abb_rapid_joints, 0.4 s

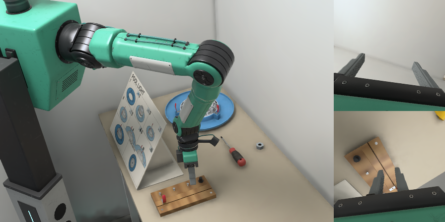R joints 33 96 -105 124 43 -46 -69, 118 -527 103, -21 -14 -97, -83 -50 25, 26. L joints -13 6 -31 129 69 -23 28, 412 -59 407, 57 -78 27, 14 -23 -96, 110. Torso joints 897. Base. Camera -864 -1083 1202, 69 44 -58, 47 -88 -10
T_ROB_R: MoveAbsJ [32.8,96.3,-104.9,123.7,42.8,-46.4,-69.4], vmax, fine, tool0;
T_ROB_R: g_MoveTo 25.6;
T_ROB_L: MoveAbsJ [-12.9,6.1,-31.2,129.1,68.9,-23.3,28.5], vmax, fine, tool0;
T_ROB_L: g_MoveTo 110.0;
Set_torso [897.2];
Set_base [0.0,0.0,0.0];

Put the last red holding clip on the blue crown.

T_ROB_R: MoveAbsJ [25.2,90.3,-112.6,132.4,14.9,-54.0,-56.3], vmax, fine, tool0;
T_ROB_L: MoveAbsJ [-12.9,6.0,-31.2,129.0,68.8,-23.3,28.6], vmax, fine, tool0;
